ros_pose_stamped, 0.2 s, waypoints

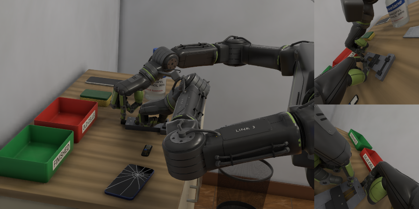R 573 -121 27, 19 17 -97, 73 64 25, 0, tips 21 43 80, 18 44 123, 6 44 75, -10 40 66, -22 39 60. L 470 -69 12, 13 -8 -99, -91 40 -15, 0, tips 33 -78 95, 29 -110 121, 5 -41 64, -10 -37 58, -22 -37 54. Camera 260 1212 617, 14 -92 -37, -98 -18 7
right_pose: {position: {x: 0.5734, y: -0.1212, z: 0.0269}, orientation: {x: 0.408, y: 0.904, z: 0.118, w: 0.050}}
right_gripper: {position: 0.0000}
right_thumb: {thumb_x: 0.0207, thumb_y: 0.0433, thumb_z: 0.0805}
right_index: {index_x: 0.0180, index_y: 0.0442, index_z: 0.1232}
right_middle: {middle_x: 0.0063, middle_y: 0.0437, middle_z: 0.0746}
right_ring: {ring_x: -0.0099, ring_y: 0.0400, ring_z: 0.0663}
right_little: {little_x: -0.0223, little_y: 0.0391, little_z: 0.0596}
left_pose: {position: {x: 0.4704, y: -0.0689, z: 0.0120}, orientation: {x: -0.545, y: 0.835, z: -0.070, w: 0.035}}
left_gripper: {position: 0.0000}
left_thumb: {thumb_x: 0.0330, thumb_y: -0.0782, thumb_z: 0.0947}
left_index: {index_x: 0.0287, index_y: -0.1100, index_z: 0.1212}
left_middle: {middle_x: 0.0050, middle_y: -0.0405, middle_z: 0.0644}
left_ring: {ring_x: -0.0096, ring_y: -0.0375, ring_z: 0.0583}
left_little: {little_x: -0.0218, little_y: -0.0373, little_z: 0.0541}

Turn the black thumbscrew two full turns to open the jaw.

right_pose: {position: {x: 0.5722, y: -0.1175, z: 0.0145}, orientation: {x: 0.408, y: 0.905, z: 0.114, w: 0.047}}
right_thumb: {thumb_x: 0.0216, thumb_y: 0.0438, thumb_z: 0.0800}
right_index: {index_x: 0.0170, index_y: 0.0487, index_z: 0.1252}
right_middle: {middle_x: 0.0058, middle_y: 0.0437, middle_z: 0.0745}
right_ring: {ring_x: -0.0100, ring_y: 0.0401, ring_z: 0.0659}
right_little: {little_x: -0.0221, little_y: 0.0387, little_z: 0.0603}
left_pose: {position: {x: 0.4649, y: -0.0649, z: -0.0083}, orientation: {x: -0.545, y: 0.838, z: -0.027, w: 0.019}}
left_thumb: {thumb_x: 0.0327, thumb_y: -0.0787, thumb_z: 0.0949}
left_index: {index_x: 0.0255, index_y: -0.0797, index_z: 0.1268}
left_middle: {middle_x: 0.0050, middle_y: -0.0406, middle_z: 0.0643}
left_ring: {ring_x: -0.0096, ring_y: -0.0376, ring_z: 0.0582}
left_little: {little_x: -0.0216, little_y: -0.0376, little_z: 0.0549}
